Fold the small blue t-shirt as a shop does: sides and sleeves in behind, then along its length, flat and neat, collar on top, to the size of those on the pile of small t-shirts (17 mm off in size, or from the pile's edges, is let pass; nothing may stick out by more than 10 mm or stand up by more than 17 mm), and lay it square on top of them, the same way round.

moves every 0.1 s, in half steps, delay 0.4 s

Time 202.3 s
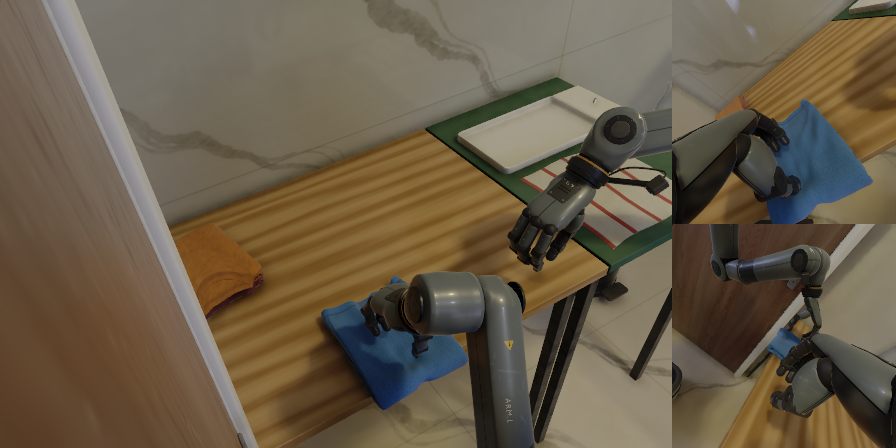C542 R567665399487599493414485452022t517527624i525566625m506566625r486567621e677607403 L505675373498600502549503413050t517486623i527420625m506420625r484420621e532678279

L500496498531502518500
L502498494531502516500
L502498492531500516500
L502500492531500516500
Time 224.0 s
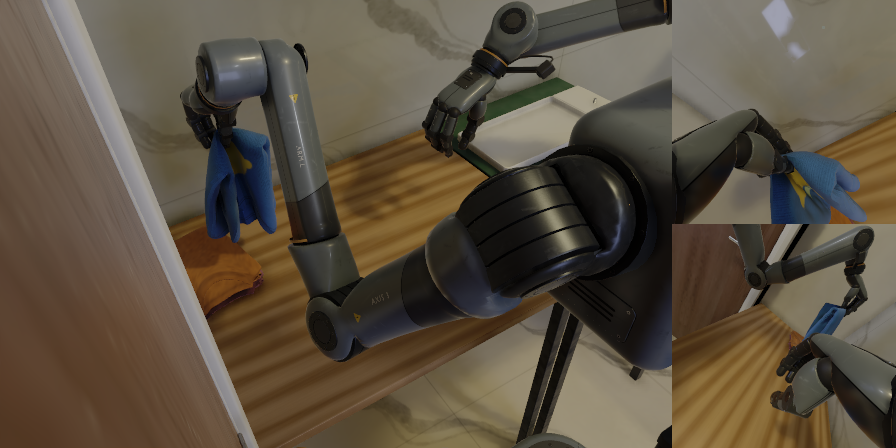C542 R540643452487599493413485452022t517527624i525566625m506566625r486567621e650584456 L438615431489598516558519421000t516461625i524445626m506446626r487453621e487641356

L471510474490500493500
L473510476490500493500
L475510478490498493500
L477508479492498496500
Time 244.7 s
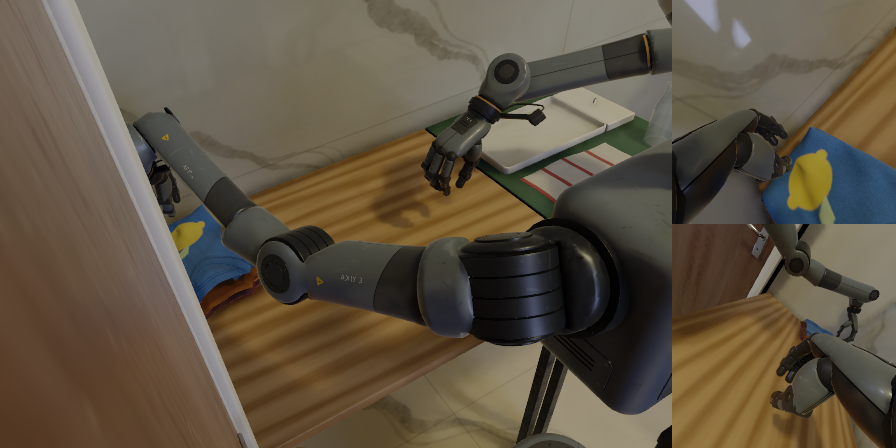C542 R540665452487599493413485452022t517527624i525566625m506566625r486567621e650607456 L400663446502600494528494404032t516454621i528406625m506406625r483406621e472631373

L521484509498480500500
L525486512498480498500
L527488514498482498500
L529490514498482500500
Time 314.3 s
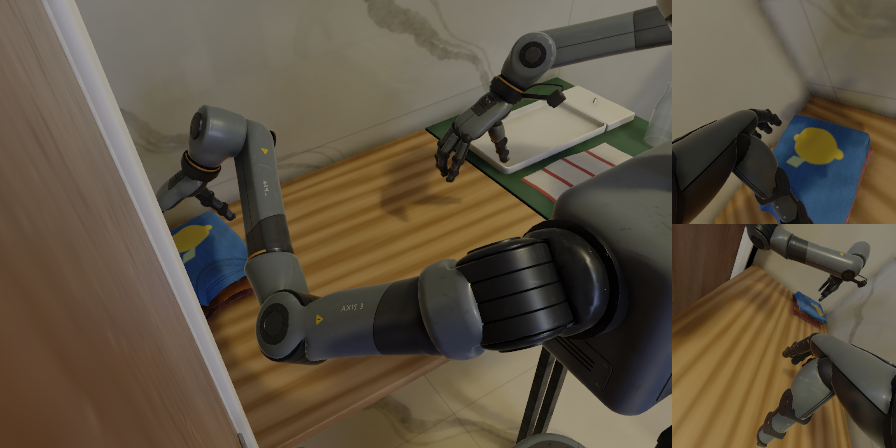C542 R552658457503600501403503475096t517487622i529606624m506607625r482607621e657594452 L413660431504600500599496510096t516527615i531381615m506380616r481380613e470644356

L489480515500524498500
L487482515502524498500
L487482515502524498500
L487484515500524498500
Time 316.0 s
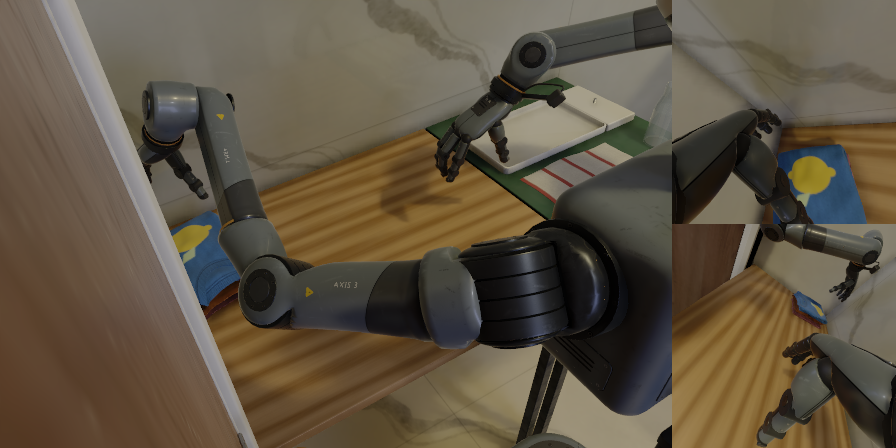C542 R551658457503600501403503475096t517487622i529606624m506607625r482607621e657594452 L407648443509600496589490456096t517526616i531379614m506379616r481379612e466633361

L558494509500504500500
L558494509500506500500t499503497
L560494510500506500500
L560496508502504500500
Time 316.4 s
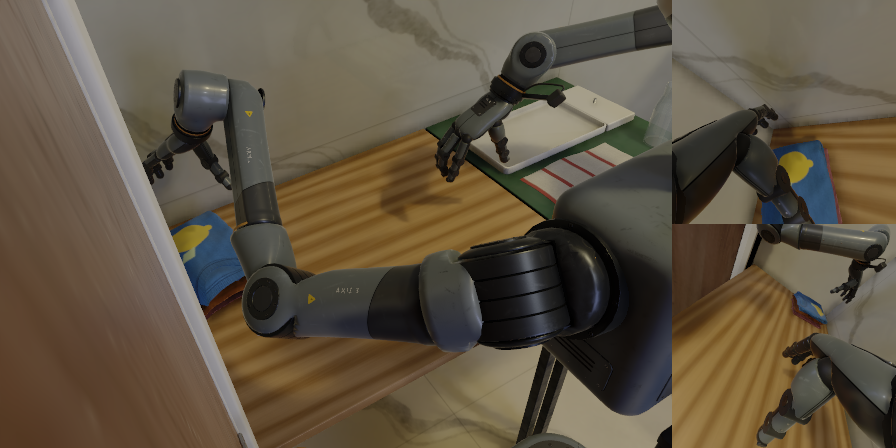C542 R552658457503600500403503475096t517487622i529606624m506607625r482607621e657594452 L419646445508600496588491453096t518530613i532371606m506369608r480370604e467636360

L560498508502506500500t500501499
L558500507500508502500
L560500506500508502500
L564500506502508502500
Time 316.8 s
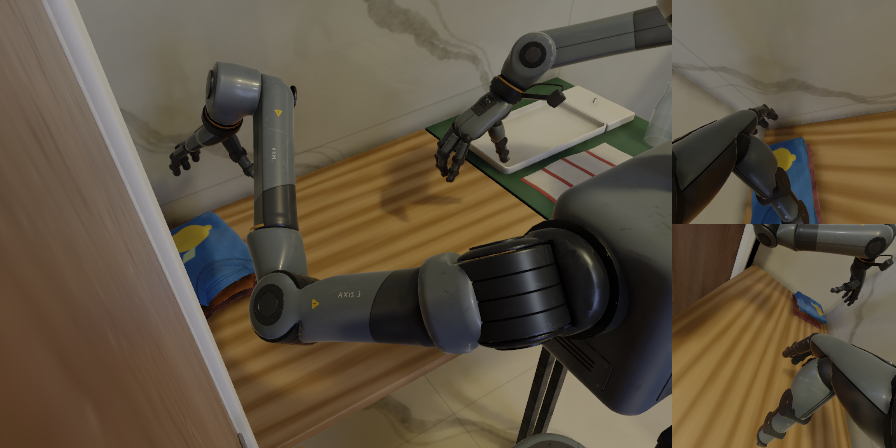C542 R552658457503600500403503475096t517487622i529606624m506607625r482607621e657594452 L432645448507600496586492450096t517536607i532371606m506369608r479369604e469639360

L564500506502508502500
L562500504502508500500e508508502
L564500502500506500500e508508504
L564498502500506502500e510510509
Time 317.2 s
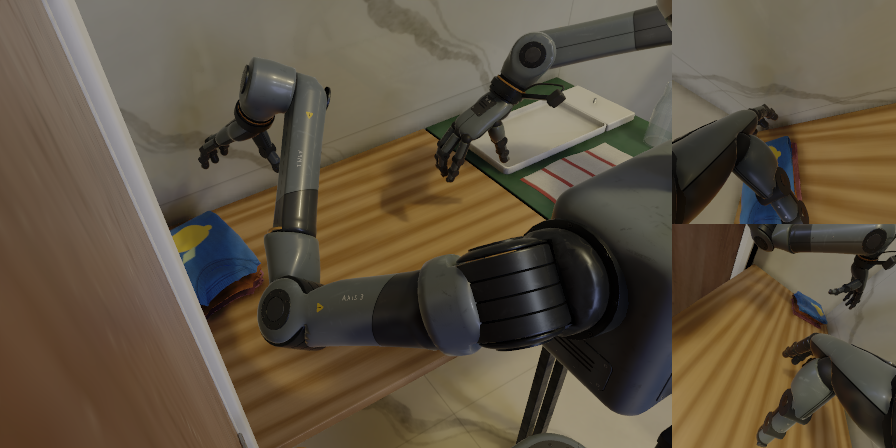C542 R552658457503600500403503475096t517487622i529606624m506607625r482607621e657594452 L446645449505600497583494445096t517537607i532371606m506369608r479369604e471643361

L566498502502508502500e511512509
L566498502502508502500e511510509
L568500500502508502500
L568500500502508502500
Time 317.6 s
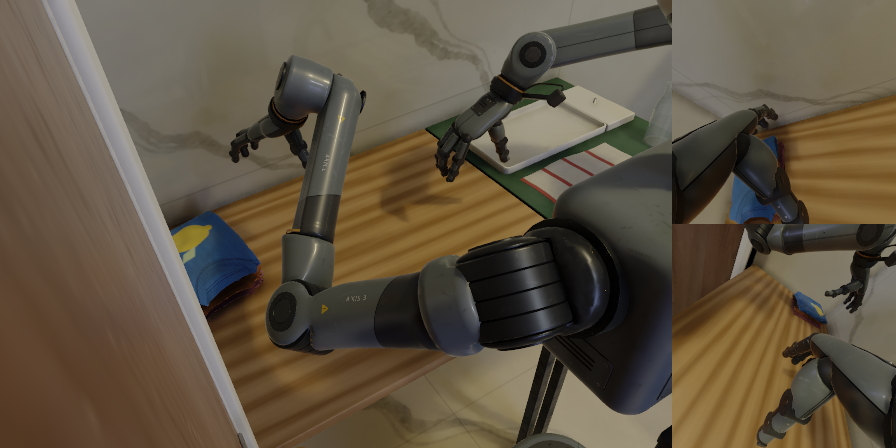C542 R552658457503600501403503475096t517487622i529606624m506607625r482607621e657594452 L460645450504600498580496441096t517537607i532371606m506369608r479369604e473646361

L568500500502508502500
L564500500502508502500
L540500500
hold
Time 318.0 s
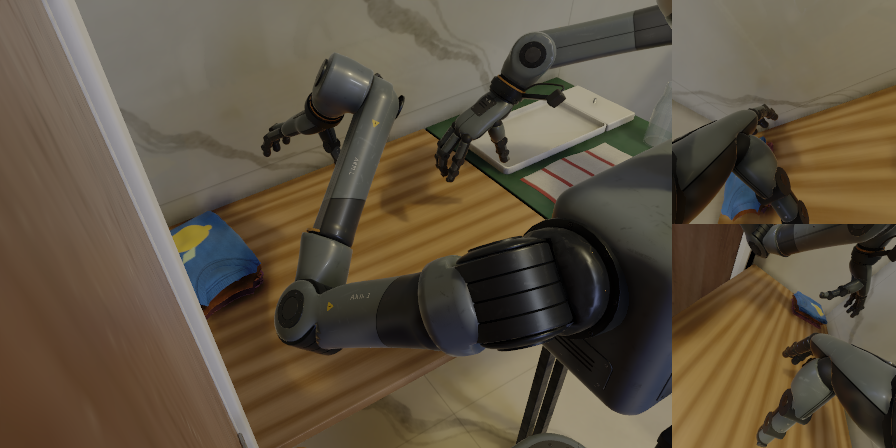C542 R552658457503600501403503475096t517487622i529606624m506607625r482607621e657594452 L475645451501600500577499436096t517537607i532371606m506369608r479369604e476648363

hold
hold
hold
hold
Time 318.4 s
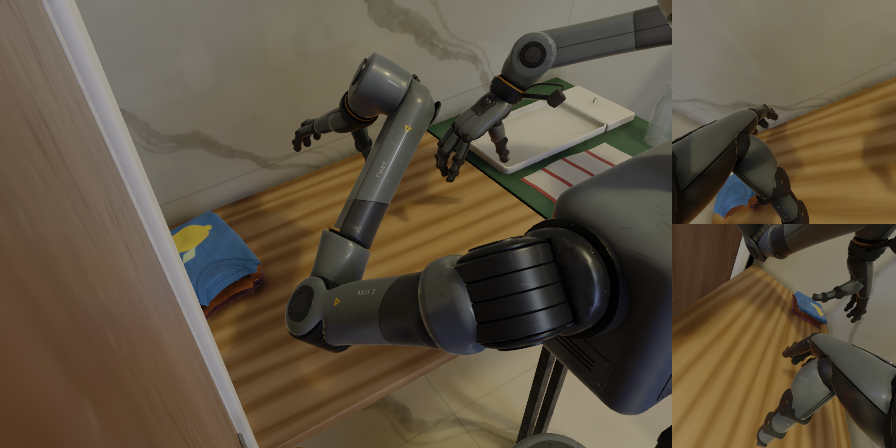C542 R552658457503600500403503475096t517487622i529606624m506607625r482607621e657594452 L487645451499600501574501432096t517537607i532371606m506369608r479369604e479650366

hold
hold
hold
hold
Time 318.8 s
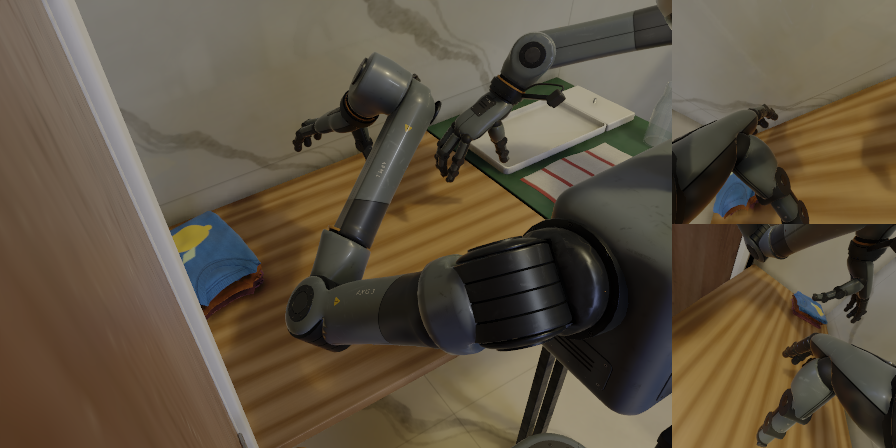C542 R552658457503600501403503475096t517487622i529606624m506607625r482607621e657594452 L487645451500600501573501432096t517537607i532371606m506369608r479369604e479650366

hold
hold
hold
hold
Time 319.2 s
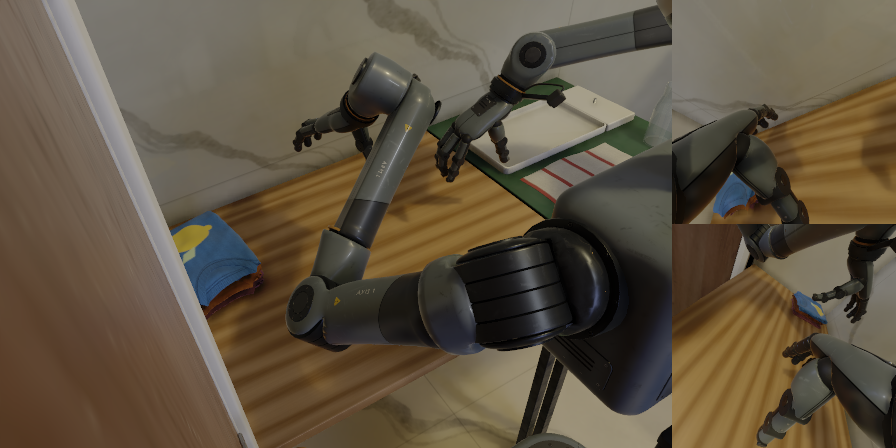C542 R552658457503600501403503475096t517487622i529606624m506607625r482607621e657594452 L487645451500600501573501432096t517537607i532371606m506369608r479369604e479650366

hold
hold
hold
hold
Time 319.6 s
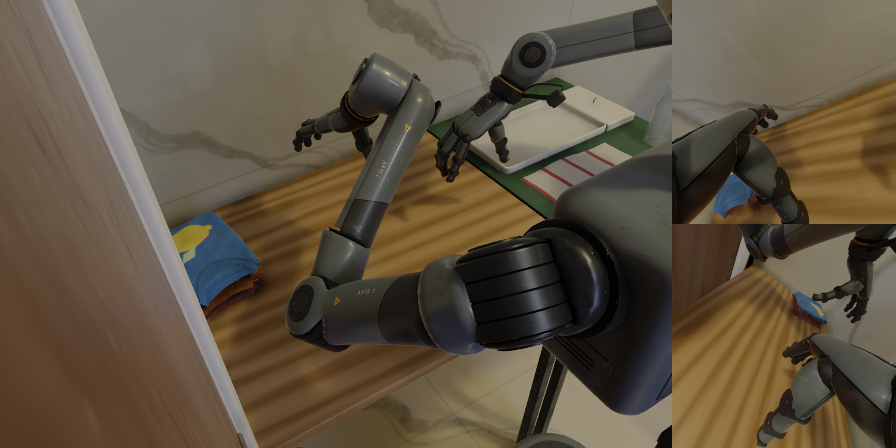C542 R552658457503600501403503475096t517487622i529606624m506607625r482607621e657594452 L487645451500600501573501432096t517537607i532371606m506369608r479369604e479650366

done
